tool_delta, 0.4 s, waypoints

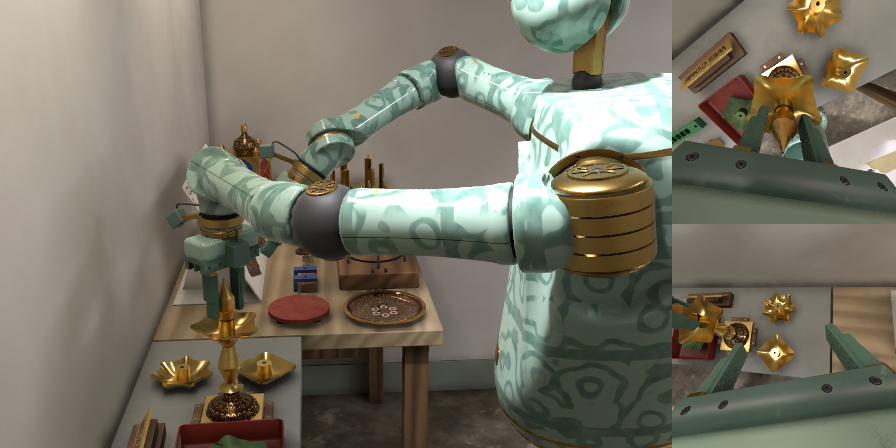R -142 472 1357, -61 77 -19, -30 0 95, 100. L -184 514 1163, -1 100 0, 66 1 75, 39. Base. Camera 714, -1 31 95, 100 2 0

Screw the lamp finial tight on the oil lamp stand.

R500500500500500500500 L499500501499499547461 B500500500
